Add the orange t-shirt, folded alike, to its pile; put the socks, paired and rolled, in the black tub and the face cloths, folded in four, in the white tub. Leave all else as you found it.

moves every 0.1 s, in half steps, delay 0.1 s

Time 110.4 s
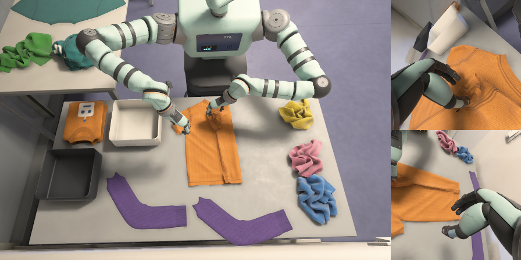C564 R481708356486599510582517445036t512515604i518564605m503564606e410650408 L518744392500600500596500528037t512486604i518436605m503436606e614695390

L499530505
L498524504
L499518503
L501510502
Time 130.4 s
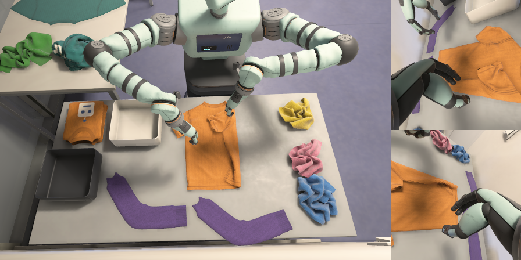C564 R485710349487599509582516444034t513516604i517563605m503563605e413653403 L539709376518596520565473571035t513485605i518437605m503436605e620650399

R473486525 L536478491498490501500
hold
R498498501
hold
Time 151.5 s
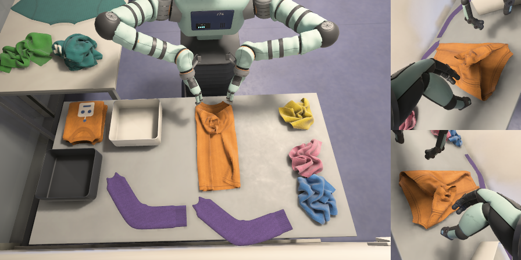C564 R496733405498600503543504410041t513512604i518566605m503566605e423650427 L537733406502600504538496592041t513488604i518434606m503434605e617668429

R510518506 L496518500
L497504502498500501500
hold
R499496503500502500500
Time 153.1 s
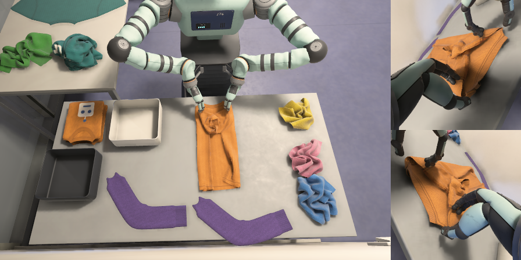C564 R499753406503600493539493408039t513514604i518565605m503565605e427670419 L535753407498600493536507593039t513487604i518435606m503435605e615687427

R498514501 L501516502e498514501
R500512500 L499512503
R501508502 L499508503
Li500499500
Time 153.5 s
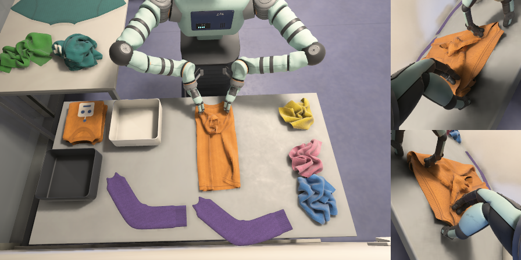C564 R499758406503600492539491408039t513514604i518565605m503565605e428674419 L535757407497600492536508593039t513487604i518435606m503435605e615690427

R499502503
Lm501500500
hold
Rt500501500i500498500m500497500 Lt500498501i500503500m500503500
Rt501502500m500499500 Lt500497500m500501499
Rt501508500i500495500m500497500 Lt500492499i500506499m500503499
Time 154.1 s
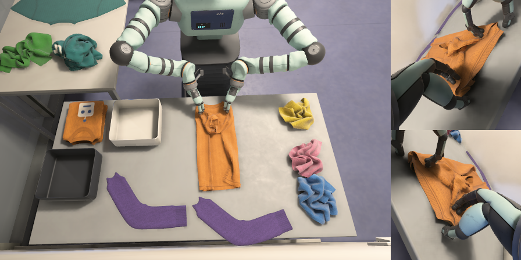C564 R499758406503600492539492408038t512515604i518565605m503565605e427674419 L535757407497600493536508593039t513486604i518435606m504435605e615690427

Rt501514498i499491499m500496499 Lt501485497i499509498m500505499
Rt501517497i499490498m500494499 Lt501483497i499510498m500506499
Rt500497500i500501500m500499500 Lt501487497i500509498m500506499
Ri500505501m500502501 Lt499509502i500495501m500498501
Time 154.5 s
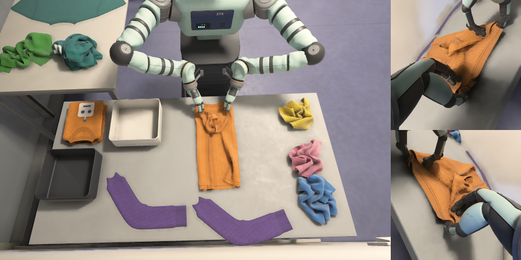C564 R499758406503600492539492408021t513525603i517558604m503561604e427674419 L535758407497600493536508593021t513475602i517442604m503439604e615691427

Rt499489502i501507501 Lt499513503i501491502m500496502
Rt500493501i500506501 Lt499515503i500490502m500495502
Rt500495501m501502501 Lt500508501i500492501m500496502
Rt500499501i500499501m500498501 Lt500502501i500501500m500501501
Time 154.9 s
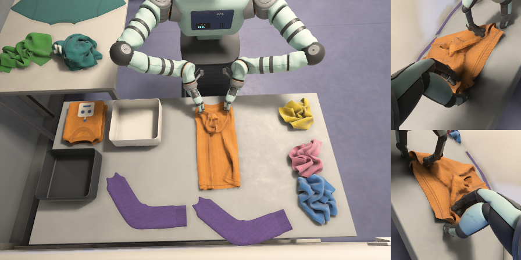C564 R499758406503600492539491408031t513519604i518563605m503562605e427674419 L535758407496600492536509593030t513480604i518437606m503438605e615690427

Rt500501500i500499500m500499500 Lt500497500i500504500m500501500
Rt500507499i500495499m500498499 Lt501491499i500508499m500503499
Rt501514497i500491498m500495498 Lt501485497i500510498m500505499
Rt501516496i500489497m500494498 Lt501484496i500511498m500506499
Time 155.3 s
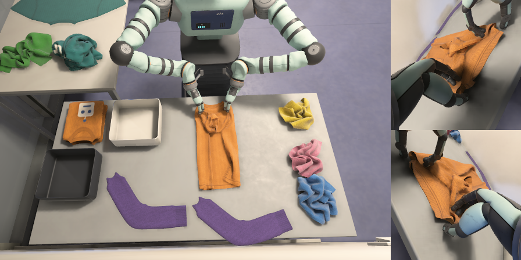C564 R499758406503600492539491408027t513521604i518561605m503561605e427675419 L535758407497600492536508593024t513477604i518441605m504439605e615691427

Ri500491498m500495499 Lt499506501i500499500m500502501
Rt500507498m500496500 Lt499508502i500499501m500501501
Rt500504499i500496499m500497500 Lt499506502m500499501
Rt500503500i500496500m500497500 Lt500494499i500504500m500501500
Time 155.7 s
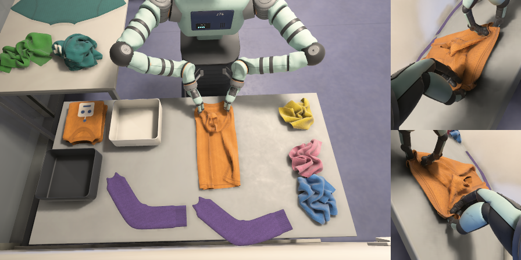C564 R499758406503600492539491408007t514535601i518552603m503556603e427675419 L535758407496600492536509593018t513474604i518445605m504442605e615691427

Rt500503500m500497500 Lt501486496i499508498m500504499
Rt500504500i499496500m500497500 Lt501486495i499510497
Rt500505499i499496499m500496500 Lt501489496m500505499
Rt500506498i499495498m500496499 Li500506498
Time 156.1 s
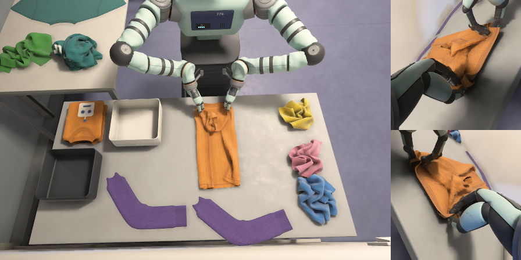C564 R499758406503600492539491408003t514536601i517550604m503553604e427675419 L535758407496600492536509593004t513464601i517451604m504445604e615691427

Ri500494498m500495499 Lt501495499
Rt501506498
Li500505499m500503500
Lt501494498
Rt500507497 Li500506498
Li500507498m500503499
Lt501493498m500504499
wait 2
Lt500492497i499508497
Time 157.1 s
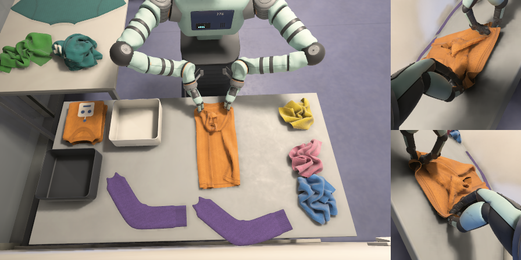C564 R499758406503600492539491408001t514536602i518550604m503552604e427675419 L535758407496600492536509593001t514463602i518451604m503449604e615691427

Lm500503499
R499492503 L499494503
R499484503 L501486502
R499478503i500494498m500496499 L501478502
R499474503 L500472504
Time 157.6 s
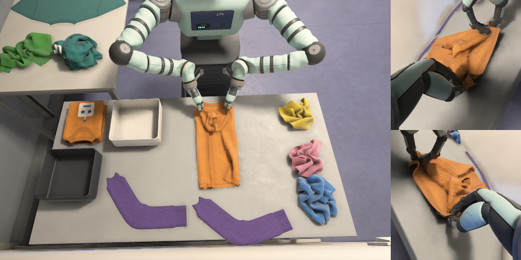C564 R499755406503600492539492408001t514536602i518550604m503551604e427673419 L535755407497600492536508593000t514463602i518451604m503449604e616689427

R499470503 L500472504
R500470504 L500472504
R499470503503500501500t501508497 L500468504503500498500
R499468503506500503500e503460505 L499466503507500496500
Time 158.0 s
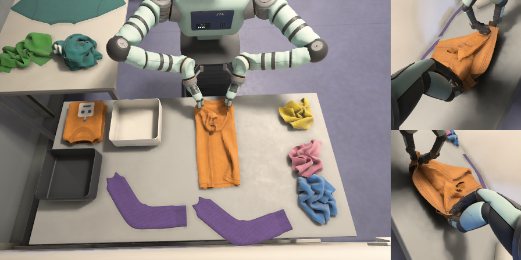C564 R499749406503600493539492408001t514536602i518549604m503551604e426668420 L535749408497600494536507593000t513463602i518451604m503449604e616684427

R499464503509500504500i499493498e504454507 L499464503507500496500
R500460504509500504500e503456510 L500462504508498498500
R500458504509500504500m501496499e500456512 L500458504510500497500
R500456504509500504500e501454513 L499456505509500495500
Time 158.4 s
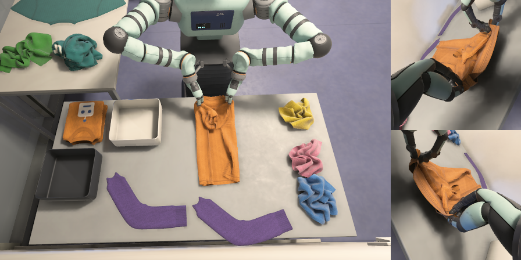C564 R499741407500600500539500408001t514536602i517549604m503551605e426657422 L535741408500600500535500593000t513463602i518451604m503449604e616676427

R500456504508500502500e500458516 L499456505509500495500e496478500
R499454505506500503500m500496498 L500452504508500498500e499456505
R499452505507500505500t501509497i500493498 L500452504508500498500
R500450504509500504500 L499452505508500498500
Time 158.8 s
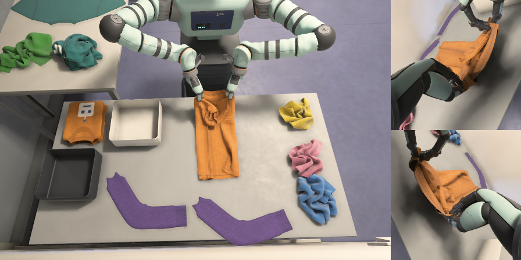C564 R498733408498600505539505408001t514536602i517549604m504550605e426650425 L535733409502600505535495593000t513463602i518451604m503449604e615670428

R500470504 L499470505506500499500
Rm500495498 L501486502
Rt501510496i499492497 L500496500
hold
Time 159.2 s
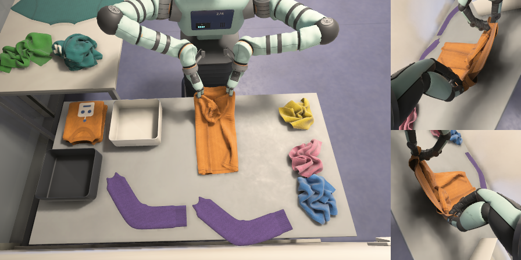C564 R498728408497600508539509409001t514536603i518549604m503550605e426644428 L535728410503600509535491593000t513463602i518451604m503449604e615663429

R499496503
Ri500492497
Rt501510496
hold
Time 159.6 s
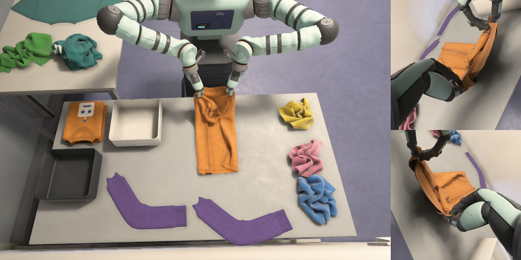C564 R498728408497600508539509408001t514536603i517549604m503550605e426644428 L535728410503600509535491593000t513463602i518451604m503449604e615663429

hold
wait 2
R501488497503500501500 L501488497503500501500
R499478491506500499500 L501478490505500501500
R499474489508500498500 L500474488508500502500
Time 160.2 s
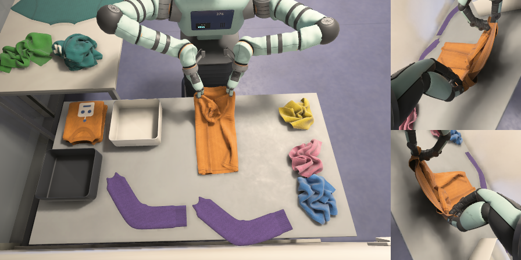C564 R499727407497599510539510409001t514536603i517549604m503550605e426644429 L535727409502599510535490593000t513463602i518451604m503449604e615663429

R499476491508500498500 L501474490508500502500
R501476490508500498500 L501476490508500502500
R500474488508500498500 L499476489508500502500
R500474488508500498500 L499474489508498502500
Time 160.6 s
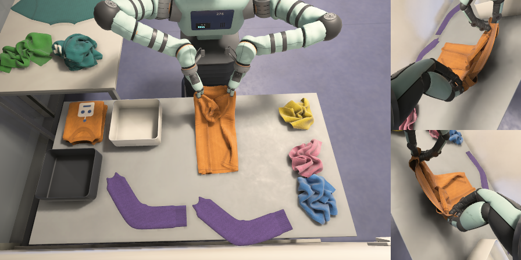C564 R499721404499599517540516410001t514536603i517549604m503550605e424641431 L535721406500598517536484592000t513463602i518451604m503449604e617659431

R499476491508500498500 L501476490508498502500
R500484496 L501484495
L500492500
hold
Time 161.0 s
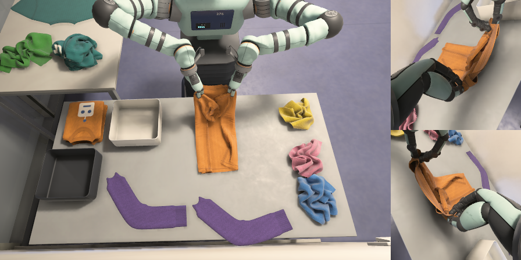C564 R499718403500598520540519410001t514536603i517549604m503550605e423640432 L536718404499598521535481592000t513463602i518451604m503449604e617658431

hold
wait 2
B506500500
B518500500
B532500500
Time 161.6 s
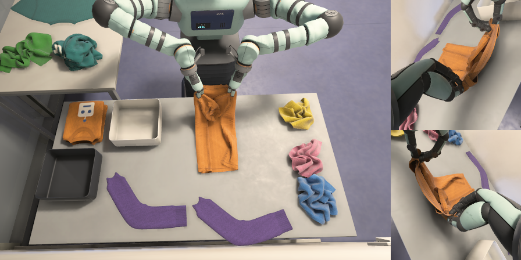C564 R499717401500598520540518410001t514536603i517549604m503550605e423640429 L536717403499598520535481592000t513463602i518451604m503449604e617658428

R499504491503500501500 B543500500
R499502491 B548501500
B547501500
B540500500
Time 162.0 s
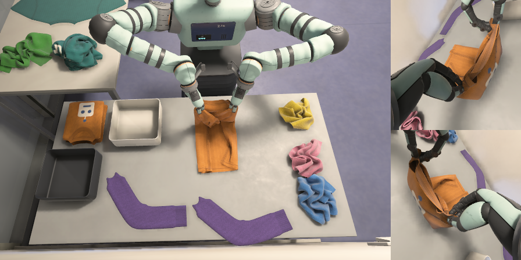C564 R499719378499598522540520410001t514536603i517549604m503550605e424640409 L536719380499598522535480591000t513463602i518451604m503450604e617658408

B529500500
B515500500
hold
hold
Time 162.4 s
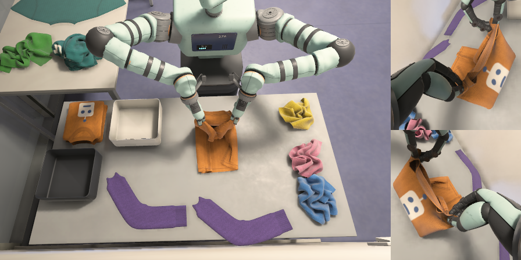C564 R499718372499598521540520410001t514536603i517549604m503550605e424640401 L536718373499598521535480592000t513463602i518451604m503450604e618658400

hold
hold
hold
hold
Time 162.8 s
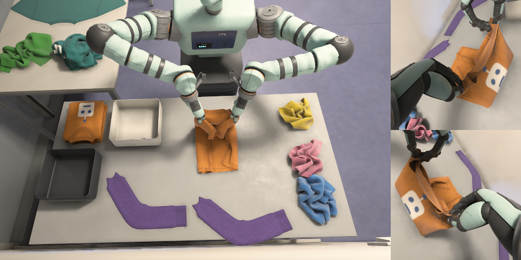C564 R499718372499598521540520410001t514536603i517549604m503550605e424640401 L536718373499598521535480592000t513463602i518451604m503450604e617658400

hold
hold
hold
hold
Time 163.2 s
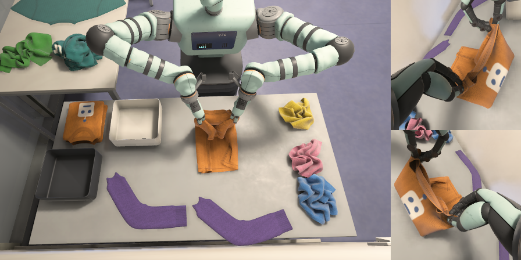C564 R499718372499598521540519410001t514536603i517549604m503550605e424640401 L536718374499598521535481592000t513463602i518451604m503450604e617658400

hold
hold
hold
R500500484504502500500 L500500484504498500500
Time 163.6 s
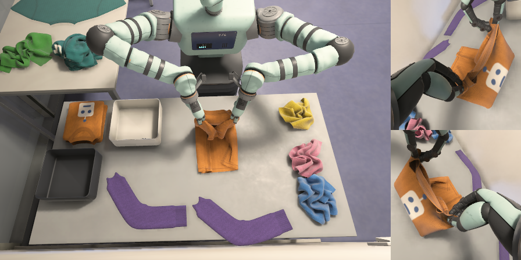C564 R499718372499598521540520410001t514536603i517549604m503550605e424640401 L536718373499598521535481592000t513463602i518451604m503450604e617658400

R501504465510504501500 L501504465509498499500
R502508455513504502500 L501508458512498500500
R503508457510502501500 L501508458511496499500
R500508461510502501500 L500508461511496499500
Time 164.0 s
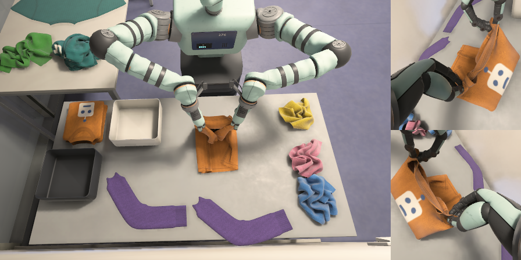C564 R500720363499596529537527411001t514536603i517549604m503550604e427643398 L537720365499596529533473590000t513463602i518451604m503450604e615660398

R500508463510504501500 L501508465511496499500
R501510465510504501500 L501510465511496499500
R501514465510504501500 L502514464511496499500
R501516462510504501500 L502516464511498499500
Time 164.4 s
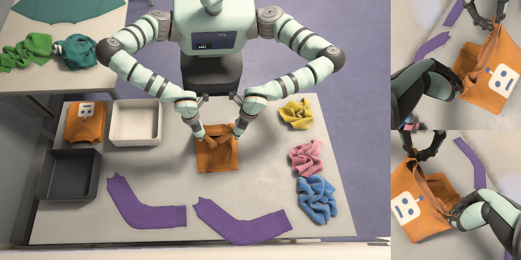C564 R500722356499593536535534413001t514536603i517549604m503550604e430647394 L537722358499593537530465589000t513463602i518451604m503450604e612663395

R500516463510504501500 L501514465509498499500
R502516467510504501500 L501516465509496499500
R502518467508502502500 L500520468509496499500
R500522468508502502500 L500524468508496498500
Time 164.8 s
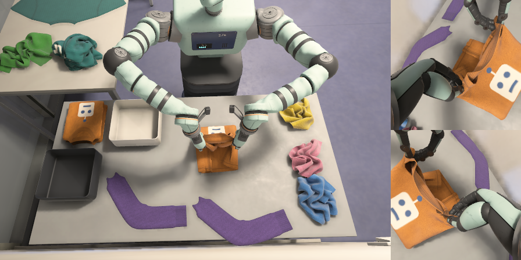C564 R500727347499589545532543416001t514535603i517549604m503550604e436654389 L537727349499589545528457586000t513463602i518451604m503450604e605668391

R500526468508504502500 L502526467508496498500
R500528468508504502500 L502528467508498498500
R500530468508504502500 L500530468506498499500
R502530471508504502500 L499530470506496499500
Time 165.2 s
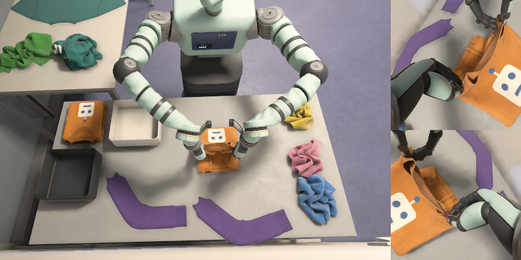C564 R500734339499586552529550418001t514535603i517549604m503549604e442662385 L537734341499586551525451583000t513463602i518452604m503450604e599673387

R501530474507502500500 L501530474508496498500
R500528477505502501500 L500528477508496498500
R500528479506504503500 L500526479506498499500
R502524483505504501500 L502524483506498499500
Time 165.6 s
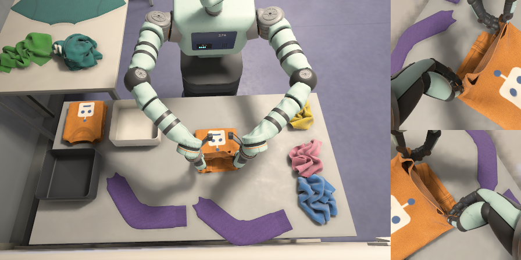C564 R500741333499582557526555421001t514535603i517549604m503549604e449671382 L537741335499582557523445580000t513463602i518452604m503450604e591679385

R501522486504502502500 L501522486
R499522487 L499520487502498499500
R499520487501502502500 L500520488502498499500m500502500
R500520488503502501500 L501520490502498499500
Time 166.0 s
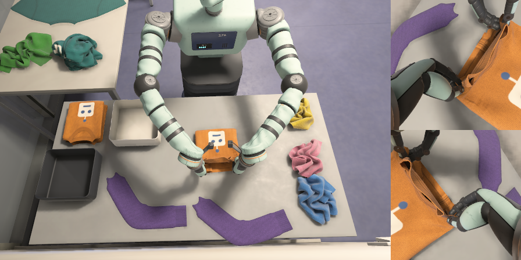C564 R500746330498581559525557422001t514535603i517549604m503549604e454676382 L537746332498580559521442579000t513463602i518452604m503450604e586683384

R499520491503502501500 L499520491502498496500
R500520493501502502500 L499518494502498496500t501491496m500502499
R500516496501502502500 L501516497502498499500
R499508503 L500508500
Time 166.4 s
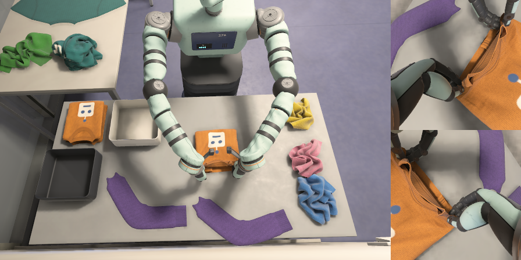C564 R501751327499579561523560423001t514535603i517549604m503549604e462684382 L537751329498579561519440578000t513463602i518452604m503451604e579688384

R499500505501500502500 L499500503
hold
hold
hold
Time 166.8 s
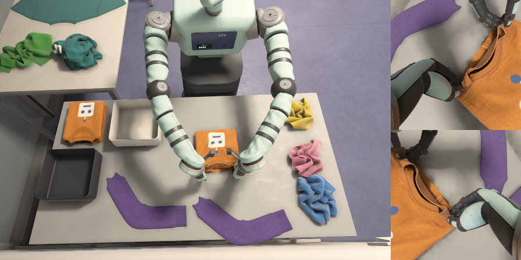C564 R501752327498579562523560424001t514535603i517549604m503549604e463685382 L537752329498579561519440578000t514463602i518452604m503451604e578688384

hold
L501496506
R498496508
L503496505
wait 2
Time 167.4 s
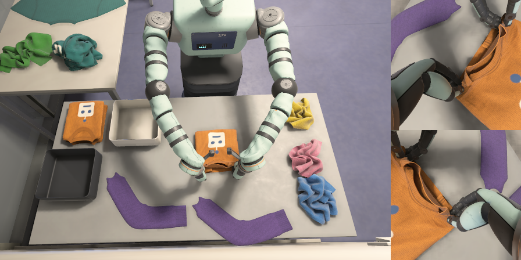C564 R500752327498579562522560423001t514535603i517549604m503549604e462684382 L538752329498579561519440578000t514463602i518451604m503451604e579688384

hold
hold
hold
hold
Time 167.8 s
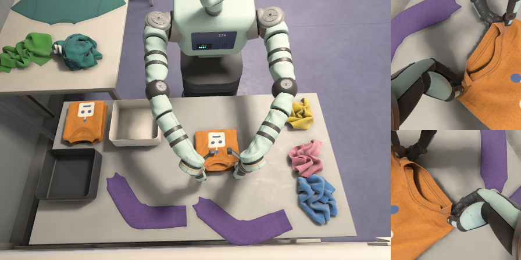C564 R500752327498579562523560423001t514535603i517549604m503549604e462684382 L538752329498579561519440578000t514463602i518451604m503451604e579688384

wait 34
R498496513497500499500 L500498512
R499498522496500500500 L500498521497500499500
R498500524496500500500 L500498523495500499500
R499500522495500499500 L500500521496500500500
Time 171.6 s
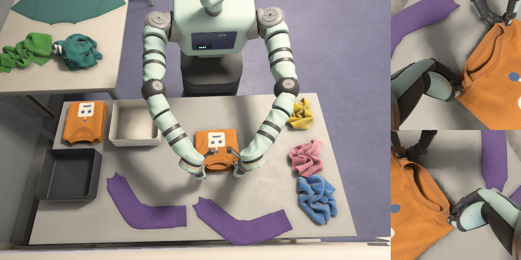C564 R500752329498580560523559422001t514535603i517549604m503549604e458682382 L538752331499580561519441578000t514463602i518451604m503451604e582687384

R499498514 L499500514496500500500
R499498510497500499500 L501498509496500500500
L501496506
hold
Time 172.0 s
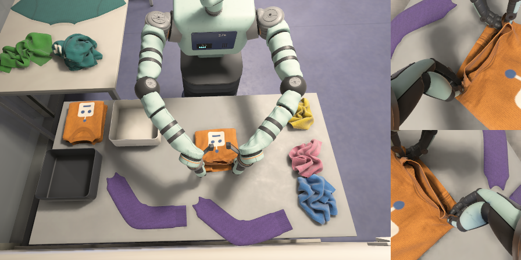C564 R500753332499582558523556421001t514535603i517549604m503549604e453679382 L537753333499582557519444581000t514463602i518451604m503451604e587686385

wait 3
R499496503
R501496502
hold
R499498503498500501500
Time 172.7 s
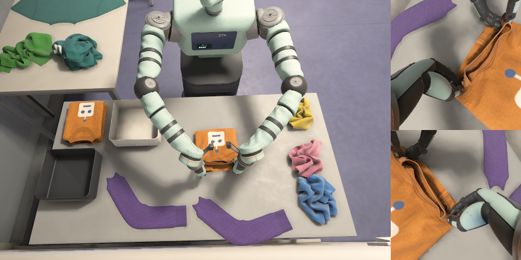C564 R500753331499582558523556421001t514535603i517549604m503549604e453679382 L537753334499582557519444581000t514463602i518451604m503451604e588686385

hold
hold
R499494503497500499500t501509497i500493498m501496499 L499496503496500500500t501492497
R499494503493500500500t500508497i500494498m501497499 L499496503493500500500t501493498i500507498
